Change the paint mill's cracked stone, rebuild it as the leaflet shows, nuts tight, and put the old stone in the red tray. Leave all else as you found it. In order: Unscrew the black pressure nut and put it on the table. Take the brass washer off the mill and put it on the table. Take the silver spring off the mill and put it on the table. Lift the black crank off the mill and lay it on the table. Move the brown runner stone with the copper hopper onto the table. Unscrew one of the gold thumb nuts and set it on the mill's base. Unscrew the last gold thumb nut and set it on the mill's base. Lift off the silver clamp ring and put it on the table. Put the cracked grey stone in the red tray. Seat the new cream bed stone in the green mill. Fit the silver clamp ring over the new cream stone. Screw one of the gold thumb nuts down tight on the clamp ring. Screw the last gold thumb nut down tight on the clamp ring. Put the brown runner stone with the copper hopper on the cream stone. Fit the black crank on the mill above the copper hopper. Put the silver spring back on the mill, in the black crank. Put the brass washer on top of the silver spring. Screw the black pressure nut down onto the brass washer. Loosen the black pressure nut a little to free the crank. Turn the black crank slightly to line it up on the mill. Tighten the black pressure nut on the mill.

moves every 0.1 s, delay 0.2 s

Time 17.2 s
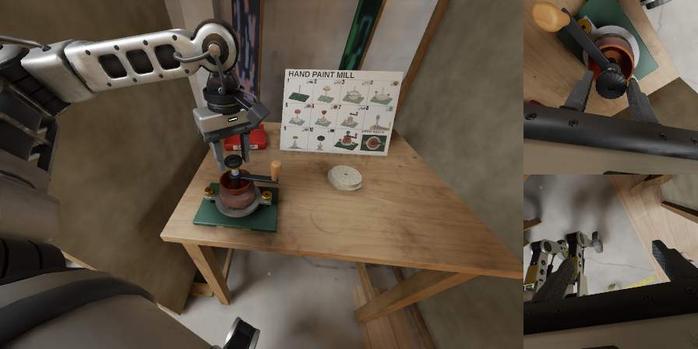C542 R610569243500600500591500458110e599488176 L484565331500600500405500469048e413521320 E525542

L500500500500559500500
L500500500500559500500
L500500500500560501500e500502501
L500500500500550501500
L500500500500531500500
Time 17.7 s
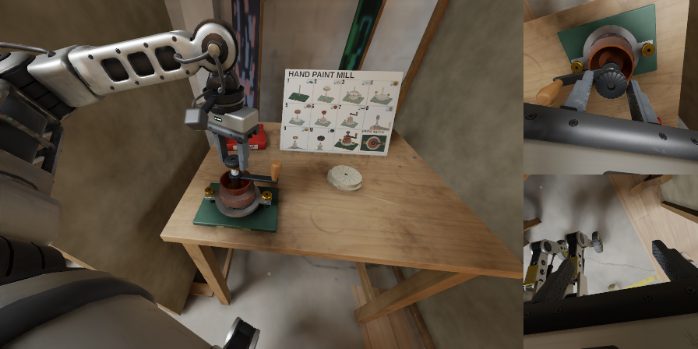C542 R610569243500600500591500458110e600488176 L484565331500600500431500573048e414523321 E525542

L500500500500515500476
L500500500
L500500500500501500500
hold
L500500500500486500500
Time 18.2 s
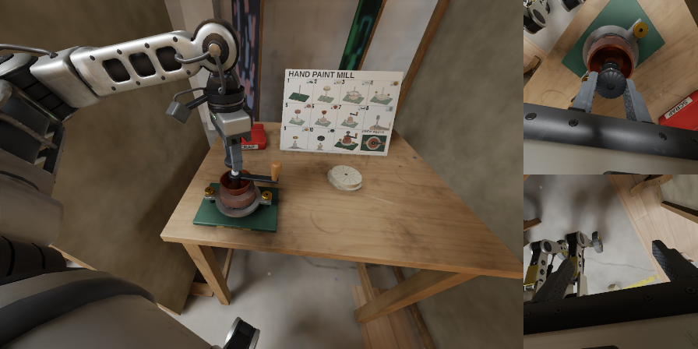C542 R610569243500600500591500458110e600488176 L484565331500600500456500590036e414523321 E525542

L500500500500462500500
L500500500500446500500e500495499
L500500500500441500500
L500500500500441500500
L500500500500441500500
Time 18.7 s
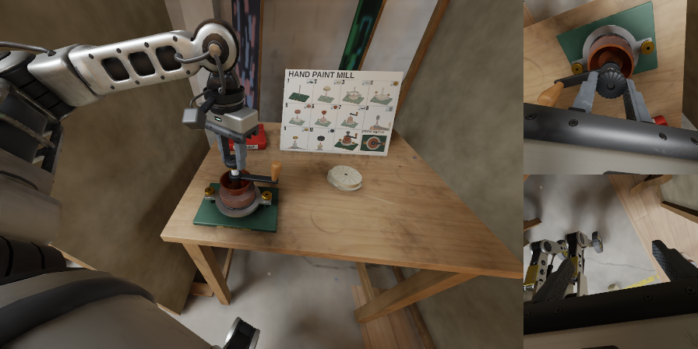C542 R610569243500600500591500458110e600488176 L484565331500600500408500540036e413522321 E525542

L500500500500440500500e499494498
L500500500500440500500
L501500500500440500500
L501500500500440500500
L501500500500440500500e500495499
